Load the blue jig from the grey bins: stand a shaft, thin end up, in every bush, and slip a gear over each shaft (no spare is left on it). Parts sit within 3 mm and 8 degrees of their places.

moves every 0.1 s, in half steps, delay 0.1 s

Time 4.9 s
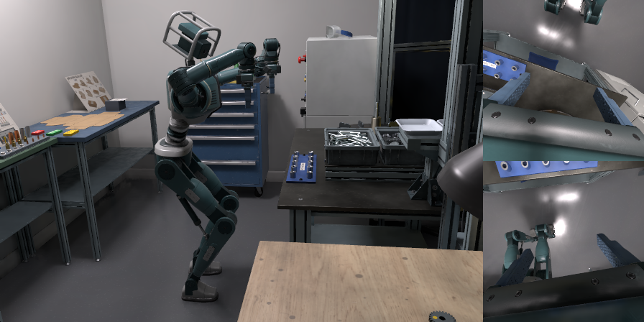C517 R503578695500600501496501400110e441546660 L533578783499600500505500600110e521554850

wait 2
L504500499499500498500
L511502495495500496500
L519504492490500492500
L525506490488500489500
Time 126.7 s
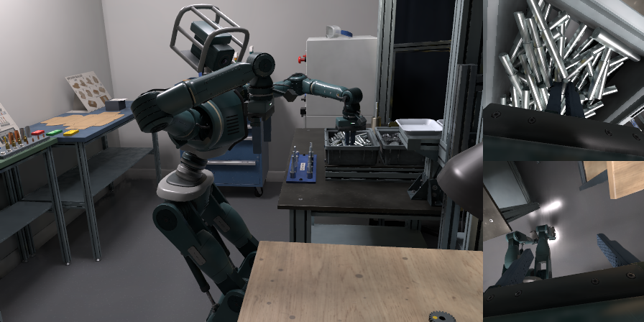C517 R509578536500600501472501404110e440546517 L603623676500600506400500498009e557563733

L505466479478502500500
L505454465486500497500
L498444458e507470478
L485428474506498498500
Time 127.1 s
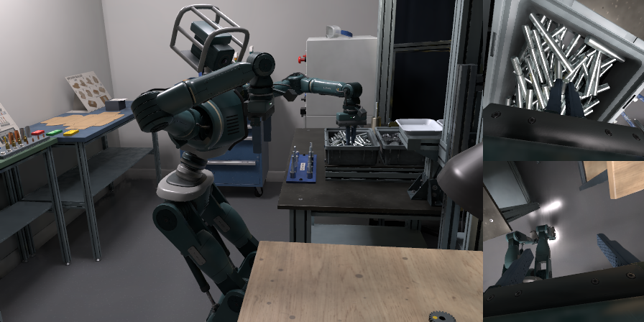C517 R509578537500600501472501404110e440546517 L604616672499600496400499499008e557561732

L469416494513498498500
L450418522523498502500
L436430538526500502500
L444450538523500502500
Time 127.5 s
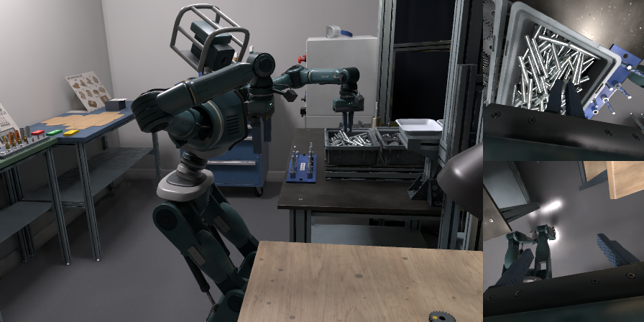C517 R509578536500600501472501404110e440546517 L596599672500600507400500498008e555552732

L460470530517500500500e485472510
L480486516e490482507
Le497492502
L498500501
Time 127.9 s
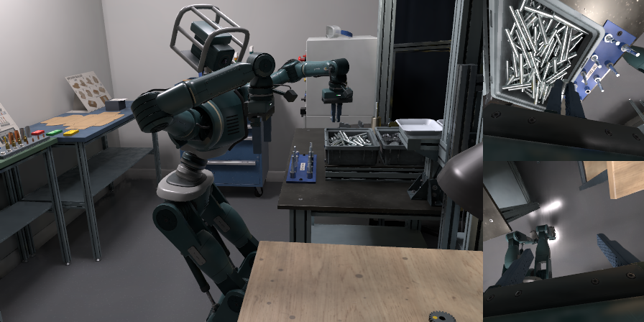C517 R509578536500600501472501404110e440546517 L589594677500599517400500498008e553549734

hold
L498500504
L487500513489498498500
L472500526475496495500
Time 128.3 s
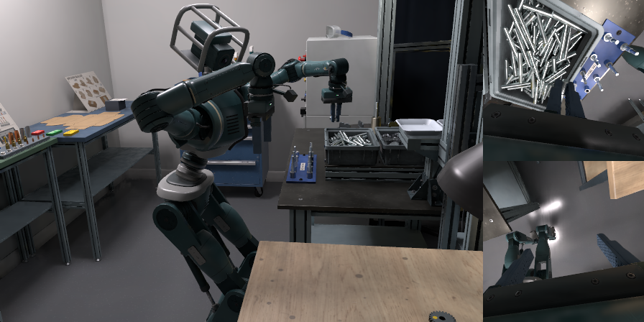C517 R509578536500600501472501404110e440546517 L588594678500599516400500498008e552549737

L452500547457494493500
L436502562444492492500
L428508568437492492500
L427512566437492492500
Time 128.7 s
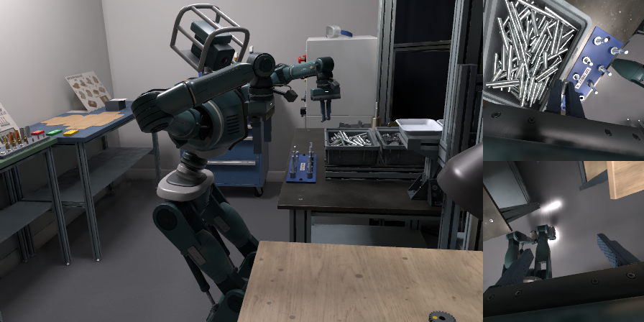C517 R509578536500600501472501404110e440546517 L579594687505599488400504493008e538557756

L430520564435492493500
L433530562436492495500e314592550
L440544557437494496500e319592521
L449564549437496496500
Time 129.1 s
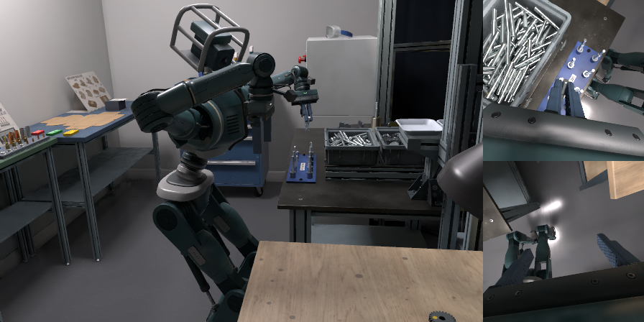C517 R509578537500600501472501404110e440546517 L562599702513579440401504484008e491581775

L459580540445496496500
L472584526463496499500e421544479
L485572513483498500500
L494548506494500499500
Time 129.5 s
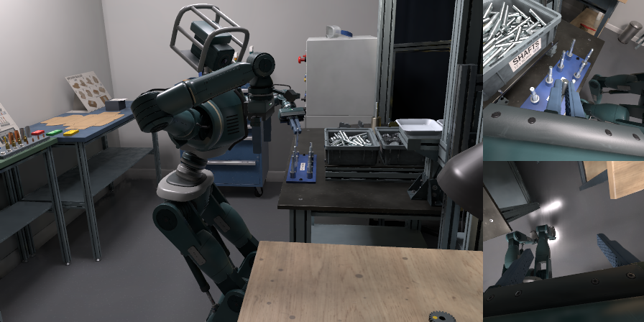C517 R509578537500600501472501404110e440546517 L555614709516554418402500480008e473590772

L499526503
hold
L500502500
hold
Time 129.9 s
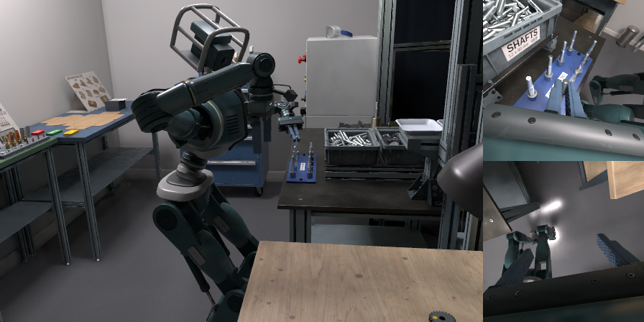C517 R509578537500600501472501404110e440546517 L555621710517552416402500480008e472592771

hold
L500500500501500502500
L500504500504500502500
L500506500506500501500
L500506500
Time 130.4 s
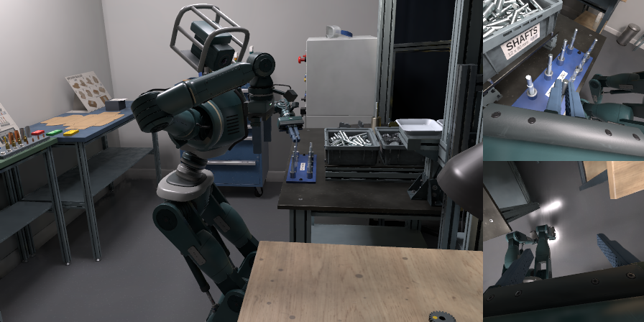C517 R509578537500600501472501404110e440546517 L554621710516554417402499480008e472591771

L500506500
L501506502
L501506502
L500506500
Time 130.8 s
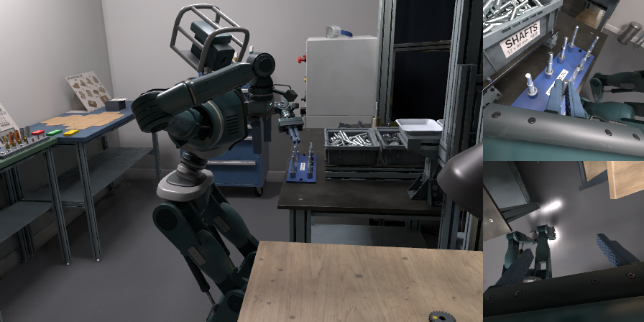C517 R509578537500600501472501404110e440546517 L555623710516555418402499480008e472591771

L499506498
L500500500
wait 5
L499500496
L500502493
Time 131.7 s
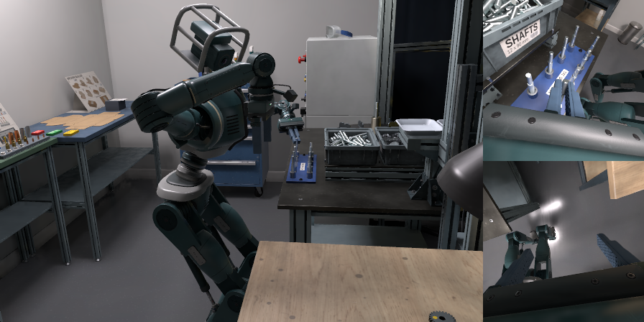C517 R509578537500600501472501404110e440546517 L555623710516555418402499480008e472591772

L500502490498500501500
L500502493496500501500
L500500500489500498500
L498500511481500496500
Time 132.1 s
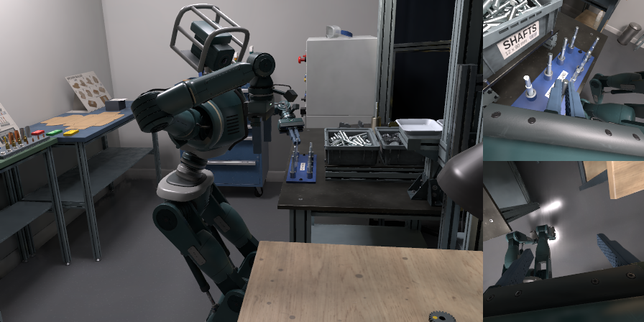C517 R509578536500600501472501404110e440546517 L555623708516554417402499480008e473591772

L497500514478500496500
L496500512479500497500
L496502512482500498500
L496502512483500497500
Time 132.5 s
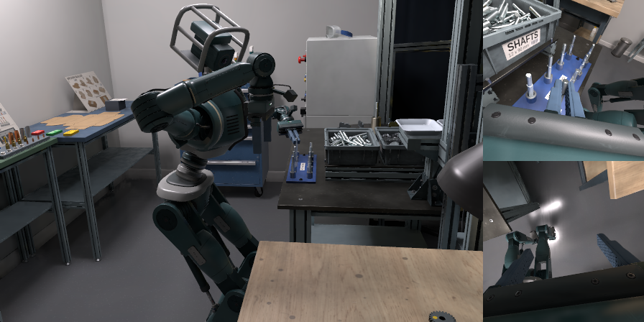C517 R509578536500600501472501404110e440546517 L555623710518540410402499480008e470595770

L497504509
L497504507
hold
L499502506
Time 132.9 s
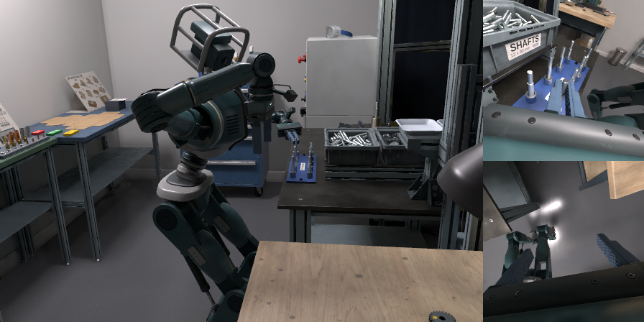C517 R509578536500600501472501404110e440546517 L554623712519532407402500480008e469598768

hold
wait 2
L497506507505500504500
L497510507
L497512507505502504500
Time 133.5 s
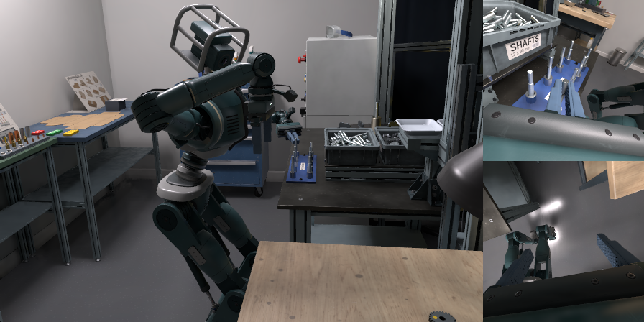C517 R509578536500600501472501404110e440546517 L554624712519532407402500480009e469598768

L497512507
L497514507
L499514506
L499514506
